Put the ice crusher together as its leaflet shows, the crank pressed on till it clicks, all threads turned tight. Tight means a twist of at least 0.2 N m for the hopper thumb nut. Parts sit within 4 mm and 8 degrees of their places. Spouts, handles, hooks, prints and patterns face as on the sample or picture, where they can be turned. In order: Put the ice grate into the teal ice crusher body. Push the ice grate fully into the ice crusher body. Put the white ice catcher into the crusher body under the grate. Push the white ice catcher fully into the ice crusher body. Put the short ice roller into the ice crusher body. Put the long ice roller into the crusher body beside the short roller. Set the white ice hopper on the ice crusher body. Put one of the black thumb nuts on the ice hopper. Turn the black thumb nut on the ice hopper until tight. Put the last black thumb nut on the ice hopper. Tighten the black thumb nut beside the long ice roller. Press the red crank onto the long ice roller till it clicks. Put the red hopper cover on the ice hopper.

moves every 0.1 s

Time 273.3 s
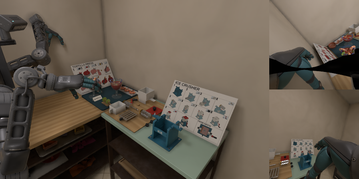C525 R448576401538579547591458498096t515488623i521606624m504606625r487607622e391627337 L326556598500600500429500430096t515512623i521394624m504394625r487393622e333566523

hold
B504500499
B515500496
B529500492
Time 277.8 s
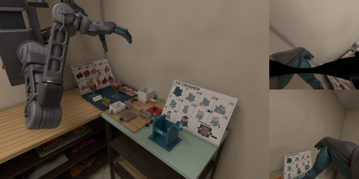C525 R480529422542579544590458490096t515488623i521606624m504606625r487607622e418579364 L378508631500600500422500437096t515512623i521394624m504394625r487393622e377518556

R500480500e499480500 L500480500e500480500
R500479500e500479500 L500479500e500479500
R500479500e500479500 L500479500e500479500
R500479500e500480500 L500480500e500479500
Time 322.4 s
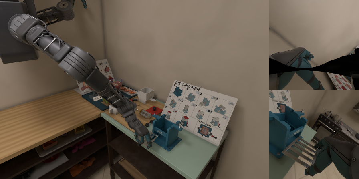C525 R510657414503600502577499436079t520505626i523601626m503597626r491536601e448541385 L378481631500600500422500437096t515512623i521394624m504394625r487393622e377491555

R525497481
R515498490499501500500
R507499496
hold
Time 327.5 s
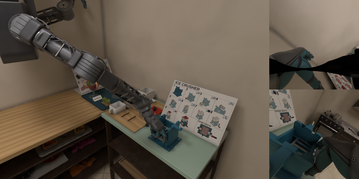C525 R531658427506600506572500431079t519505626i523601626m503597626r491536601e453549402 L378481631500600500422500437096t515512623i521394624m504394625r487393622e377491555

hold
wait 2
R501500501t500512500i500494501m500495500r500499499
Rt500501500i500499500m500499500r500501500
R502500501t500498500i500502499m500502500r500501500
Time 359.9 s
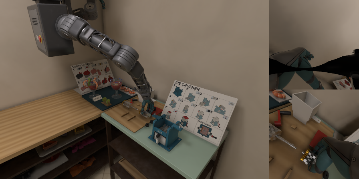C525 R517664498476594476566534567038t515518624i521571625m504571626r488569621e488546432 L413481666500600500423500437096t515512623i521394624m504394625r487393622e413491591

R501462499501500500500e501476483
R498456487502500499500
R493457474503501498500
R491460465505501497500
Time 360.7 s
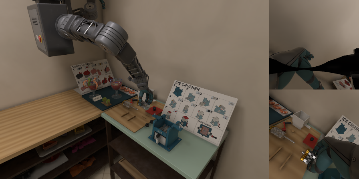C525 R512632477484598488569520570038t515518624i521571625m504571626r488569621e475519404 L413481666500600500423500437096t515512623i521394624m504394625r487393622e413491591

R490468458506500497500
R496472456508500495500
R502478454510500494500t500529492m501491497r500496499
R509487459510500494500
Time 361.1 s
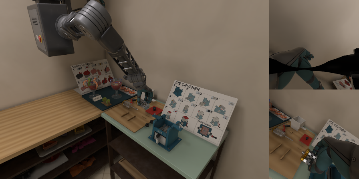C525 R511621459491600499570507571038t515518624i521571625m504571626r488569621e462503395 L413481666500600500423500437096t515512623i521394624m504394625r487393622e413491591

R514495467509501494500
R516499473508501494500
R523503475509500493500
R535508477511500492500
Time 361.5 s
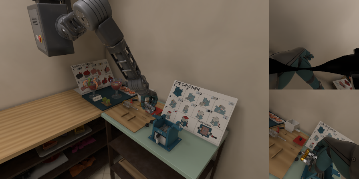C525 R518620446500599512570491570038t515518624i521571625m504571625r488569621e464498397 L413481666500600500423500437096t515512623i521394624m504394625r487393622e413491591

R544513484512500492500
R548515493511500493500
R546516500509500494500
R543516502508500494500
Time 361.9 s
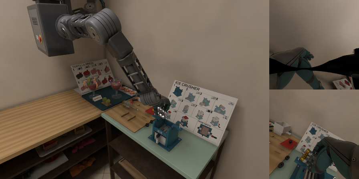C525 R537627443509596528569474568038t515518624i521571625m504571625r488569621e471512401 L413481666500600500423500437096t515512623i521394624m504394625r487393622e413491591

R534512502506501495500
R522508501504501496500
R512503500
hold
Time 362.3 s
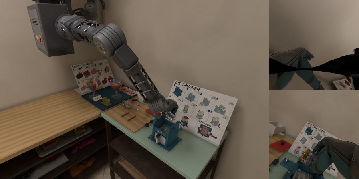C525 R547631444514593534567466565038t515518624i521571625m504571625r488569621e475522404 L413481666500600500423500437096t515512623i521394624m504394625r487393622e413491591

hold
hold
R501499500
hold
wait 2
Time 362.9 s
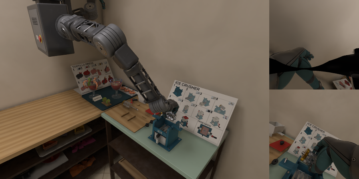C525 R548631444514593534568466565038t515518624i521571625m504571625r488569621e475522404 L413481666500600500423500437096t515512623i521394624m504394625r487393622e413491591

R500504500499499499500
R501508499499499498500
R502508498498499498500
R503504496497499497500
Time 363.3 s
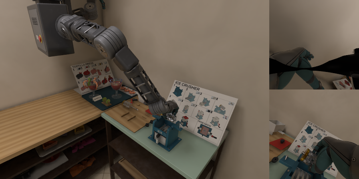C525 R548634444516593533566465567038t515518624i521571625m504571625r488569621e475525405 L413481666500600500423500437096t515512623i521394624m504394625r487393622e413491591

R503502497495500495500
R500504499494500494500
R499506501494500495500
R499507501495500496500
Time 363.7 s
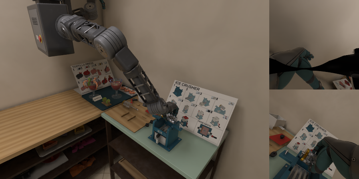C525 R549636443522594526563466569038t515518624i521571625m504571625r488569621e475525405 L413481666500600500423500437096t515512623i521394624m504394625r487393622e413491591

R499510501498500497500
R499514501
R500513500
R500509500
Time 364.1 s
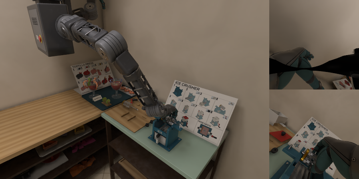C525 R548641443525594524562465570038t515518624i521571625m504570625r488569621e476529406 L413481666500600500423500437096t515512623i521394624m504394625r487393622e413491591

R500505501t499530492
hold
hold
R500499500
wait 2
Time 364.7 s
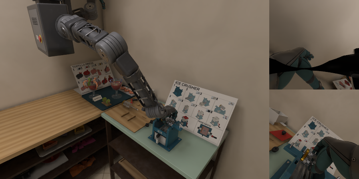C525 R548642443525594524562465570038t515517624i521571625m504570625r488569621e476530407 L413481666500600500423500437096t515512623i521394624m504394625r487393622e413491591

hold
R501500500t499519496i500491498m500495498r500498500
Rt500503500i500498500m500499500r500499500
Rt500498500i500502500m500502500r500502500
Rt500497500i500504500m500504500r500504500
Rt500494500i500508500m500509500r500510500
Ri500508500m500508500r500510500
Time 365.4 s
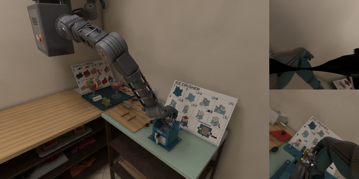C525 R548642443525594524562465570050t515512625i521577625m504577625r488576621e476530407 L413481666500600500423500437096t515512623i521394624m504394625r487393622e413491591

Rt500498500i500505500
Rt500502500
hold
hold
R499498500
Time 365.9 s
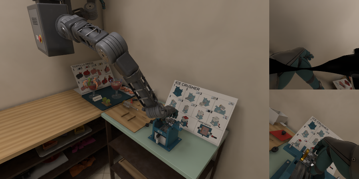C525 R548642443525594524562465570052t515513625i521580625m504580625r488581621e476530407 L413481666500600500423500437096t515512623i521394624m504394625r487393622e413491591

R496494498
R493486497
R487475499
R481470508
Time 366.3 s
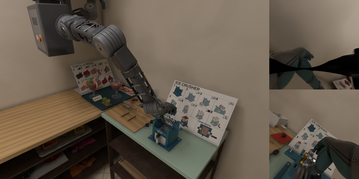C525 R544634443525594524562465570052t515513625i521580625m504580625r488581621e475523404 L413481666500600500423500437096t515512623i521394624m504394625r487393622e413491591

R474476523501501500500
R468483537
R465487543502500500500
R466487543
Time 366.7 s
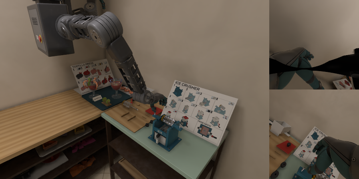C525 R531627457526593526563464569052t515513625i521580625m504580625r488581621e472512401 L413481666500600500423500437096t515512623i521394624m504394625r487393622e413491591

R466488543502500499500
R466490544
R466493544
R466495544501500500500
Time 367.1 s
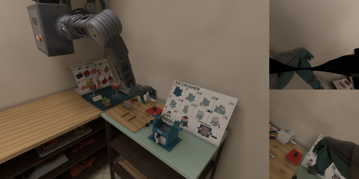C525 R517623476527593527563462568052t515513625i521580625m504580625r488581621e471511401 L413481666500600500423500437096t515512623i521394624m504394625r487393622e413491591

R466497544502500499500
R466501543
R466506543502500500500
R467511542
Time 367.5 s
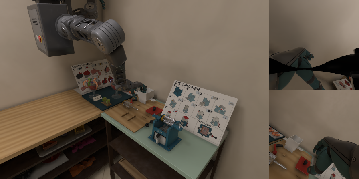C525 R503623494527592530563460566052t515513625i521580625m504580625r488581621e474519403 L413481666500600500423500437096t515512623i521394624m504394625r487393622e413491591

R468518542501501499500
R470524539501501499500
R471531537
R473534534501500499500e503549526
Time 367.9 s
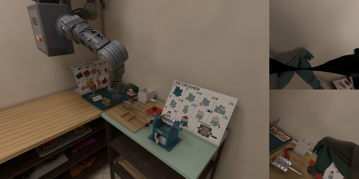C525 R490634510528591530563458565052t515513625i521580625m504580625r488581621e476538410 L413481666500600500423500437096t515512623i521394624m504394625r487393622e413491591

R473536534
R474535533501500499500
R476533530501500500500
R479528525
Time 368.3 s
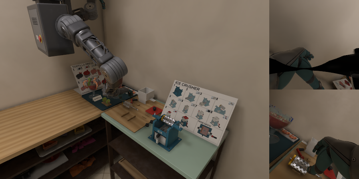C525 R480648524529590532563457565052t515513625i521580625m504580625r488581621e475557422 L413481666500600500423500437096t515512623i521394624m504394625r487393622e413491591

R486520518501500500500
R492511511
R497505504
hold
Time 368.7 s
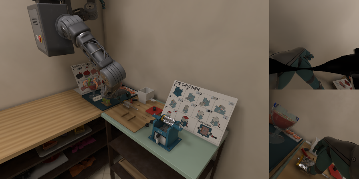C525 R477652528530590532563456564052t515513625i521580625m504580625r488581621e472564427 L413481666500600500423500437096t515512623i521394624m504394625r487393622e413491591

hold
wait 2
R502504502
R504509503500501499500
R505514506
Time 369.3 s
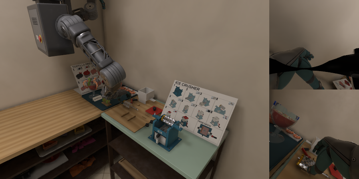C525 R477654528530590532563456564052t515513625i521580625m504580625r488581621e472565428 L413481666500600500423500437096t515512623i521394624m504394625r487393622e413491591

R505518506
R507520507
R507520507
R506516506
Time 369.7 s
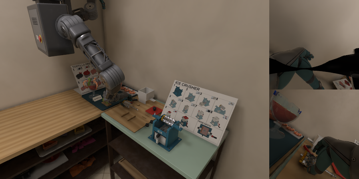C525 R480662531530590532563456564052t515513625i521580625m504580625r488581621e470570433 L413481666500600500423500437096t515512623i521394624m504394625r487393622e413491591

R504512504e501505510
R503506502e502502506
R501502501
hold
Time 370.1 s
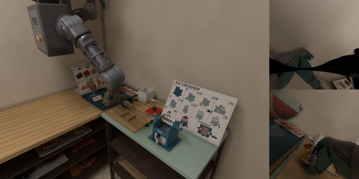C525 R481665532530590532563456564052t515513625i521580625m504580625r488581621e470571435 L413481666500600500423500437096t515512623i521394624m504394625r487393622e413491591

Rt500501500
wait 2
Rt500505500i500495500m500495500r500495500
hold
Ri500495500m500495500r500495500
Rt500505500i500495500m500495500r500495500
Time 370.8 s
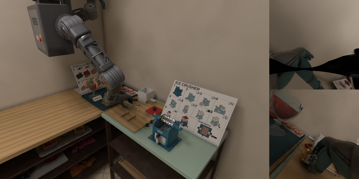C525 R481665532530590532563456564044t515517625i521575625m504576625r488576621e470571436 L413481666500600500423500437096t515512623i521394624m504394625r487393622e413491591

Ri500495500m500495500r500495500
Rt501500500i500499500m500499500r500494500
Rt501511498i500495499m500498499r500499500
Rt502522495i499489497m500495498r500498500
Rt502530492i499485496m500493498r500496499
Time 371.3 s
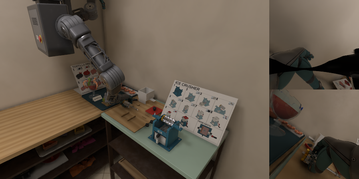C525 R481665532531590532563456564039t515519624i521573625m504573625r488573622e470571436 L413481666500600500423500437096t515512623i521394624m504394625r487393622e413491591

hold
Rt502529492i500483496m500491498
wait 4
R500494500
R500486500
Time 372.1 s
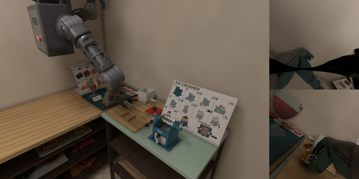C525 R481665532530590532563456564038t515519624i521572625m504572625r487572622e470571435 L413481666500600500423500437096t515512623i521394624m504394625r487393622e413491591

R501472500
R503460497
R508455487501500500500
R514457476
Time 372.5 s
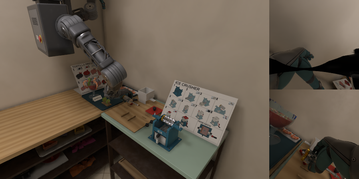C525 R482650530530590533563456564038t516519624i521572625m504572625r487572622e474563428 L413481666500600500423500437096t515512623i521394624m504394625r487393622e413491591

R519461469502500499500
R521463466503500499500
R521465464503500499500
R521465463503500499500
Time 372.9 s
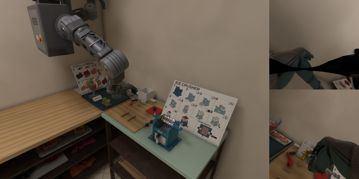C525 R491635516531588535563453562038t516519624i521572625m504572625r487572622e476546415 L413481666500600500423500437096t515512623i521394624m504394625r487393622e413491591

R522467463503500499500t500530491i499484496
R523471461
R525476459503500499500
R526481457503500499500
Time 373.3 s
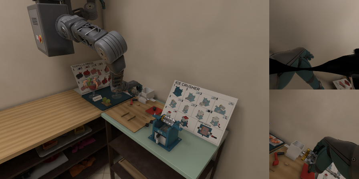C525 R500623500532587539562450560038t515519624i520572625m504572625r487572622e475526405 L413481666500600500423500437096t515512623i521394624m504394625r487393622e413491591

R527488455503500499500
R528494453503500499500
R528498453504500499500
R528500453504500499500
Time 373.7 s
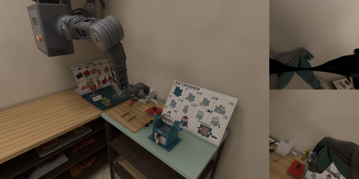C525 R512620481533584543561447558038t515519624i520572625m504572625r487572622e472515402 L413481666500600500423500437096t515512623i521394624m504394625r487393622e413491591

R527504453503500499500
R527507453503500499500
R528508454503501499500
R527510454503501499500t500529492i500484496r501496499
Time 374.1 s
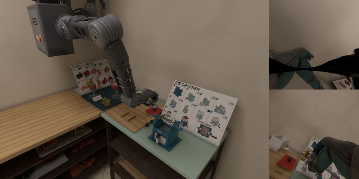C525 R523623461534582547561443556038t515519624i520572625m504572625r487572622e472514401 L413481666500600500423500437096t515512623i521394624m504394625r487393622e413491591

R527513455503500499500
R526514455503500499500
R525514458
R522512463502501499500
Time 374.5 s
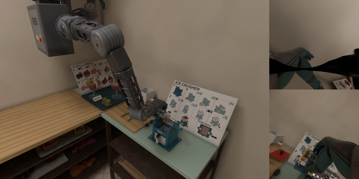C525 R534629443534579550560440553038t515519624i521572625m504572625r488572621e473523403 L413481666500600500423500437096t515512623i521394624m504394625r487393622e413491591

R517509473
R510505482
R505502492500500500500
R502500497
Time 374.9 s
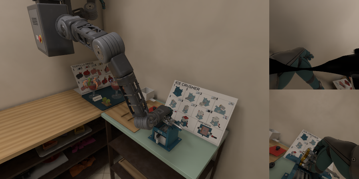C525 R539632435535579551560439552038t515519624i521572625m504572625r488572621e473529404 L413481666500600500423500437096t515512623i521394624m504394625r487393622e413491591

hold
hold
hold
hold
R500503500500500499500
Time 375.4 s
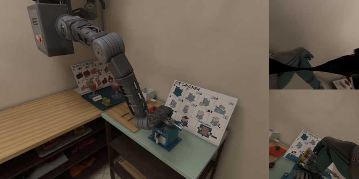C525 R539632435535578551560439552038t515519624i521572625m504572625r488572621e473529404 L413481666500600500423500437096t515512623i521394624m504394625r487393622e413491591

R500507500
R501507499499501498500
R504503496497501497500
R503502497495500495500
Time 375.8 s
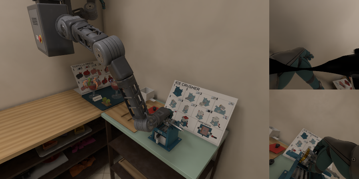C525 R540634434538579549558439553038t515519624i521572625m504572625r488572621e473532405 L413481666500600500423500437096t515512623i521394624m504394625r487393622e413491591

R501504500494500494500
R499506501494500494500
R499507501496500496500
R499511500498500498500
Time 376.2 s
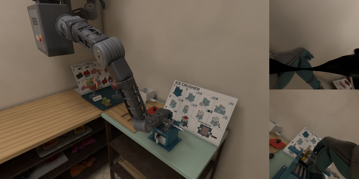C525 R540637435543579544554438558038t515519624i521572625m504572625r488572621e473533405 L413481666500600500423500437096t515512623i521394624m504394625r487393622e413491591

R499514500499500499500e503515507
R499513500
R501508501
hold
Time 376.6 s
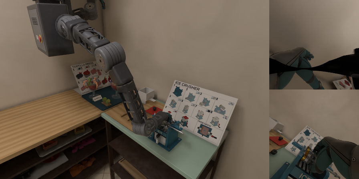C525 R539642434544579543553438558038t515519624i521572625m504572625r488572621e474538408 L413481666500600500423500437096t515512623i521394624m504394625r487393622e413491591

R501502501
hold
hold
R501500501t499522495i500488498m501494498r500497500
Rt499508499i500496500m500498500r500499500
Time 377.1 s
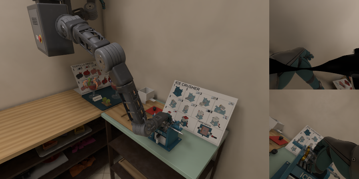C525 R539643435544579543553439558038t515519624i521572625m504572625r488572621e474539408 L413481666500600500423500437096t515512623i521394624m504394625r487393622e413491591

Rt500499500i500501500m500501500r500501500
Rt500497500i500503500m500504500r500504500
Rt500496500i500506500m500506500r500506500
Ri500507500r500506500
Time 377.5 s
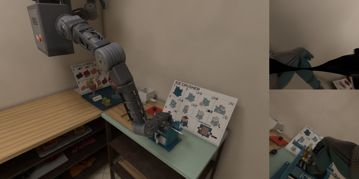C525 R540643435544579543553438558046t515514625i521574625m504576625r488576621e474539408 L413481666500600500423500437096t515512623i521394624m504394625r487393622e413491591

Ri500508500
Rt500500499i500507500m500502500
hold
Rt500501500i500504500
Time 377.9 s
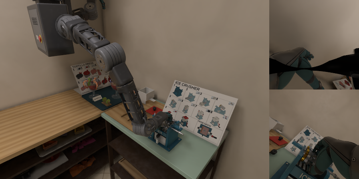C525 R540642435544579544553438558051t515514624i521581625m504579625r488579621e474539408 L413481666500600500423500437096t515512623i521394624m504394625r487393622e413491591

R499501500t500501500i501502500
R498497499i500499500
R495493497t500501500i500496500
R492485492m500499500
